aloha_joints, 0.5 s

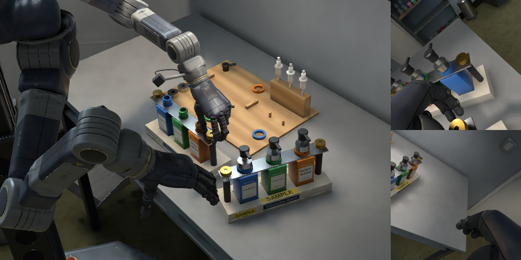R joints 107 57 -40 99 81 -108 -35, 271 -522 384, 0 1 -100, 98 20 0, 96, tips 15 -12 123, 21 106 124, 4 106 125, -13 107 122, -28 104 102. L joints 25 46 -90 91 44 -54 3, 418 -67 145, 0 1 -100, -45 89 1, 33, tips 16 -23 125, 24 -70 125, 6 -71 126, -10 -40 66, -22 -39 58. Torso joints 704. Base. Camera 212 -1287 1160, 10 77 -63, 98 -19 -7
[0.441, 0.804, -1.570, 1.586, 0.775, -0.940, 0.045, 0.34, 0.016, -0.023, 0.125, 0.024, -0.070, 0.125, 0.006, -0.071, 0.126, -0.010, -0.040, 0.066, -0.022, -0.039, 0.058, 1.860, 0.995, -0.701, 1.723, 1.412, -1.891, -0.614, 1.00, 0.015, -0.012, 0.123, 0.021, 0.106, 0.124, 0.004, 0.106, 0.125, -0.013, 0.107, 0.122, -0.028, 0.104, 0.102, 0.704, 0.000, 0.000, 0.000]

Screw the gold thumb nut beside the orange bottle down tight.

[0.080, 0.561, -1.304, 1.599, -0.047, -1.492, 1.177, 0.29, 0.015, -0.027, 0.125, 0.024, -0.067, 0.125, 0.006, -0.067, 0.126, -0.010, -0.040, 0.066, -0.022, -0.039, 0.060, 1.857, 0.997, -0.700, 1.723, 1.412, -1.891, -0.611, 1.00, 0.015, -0.012, 0.123, 0.021, 0.106, 0.124, 0.004, 0.106, 0.125, -0.013, 0.107, 0.122, -0.028, 0.104, 0.102, 0.703, 0.000, 0.000, 0.000]
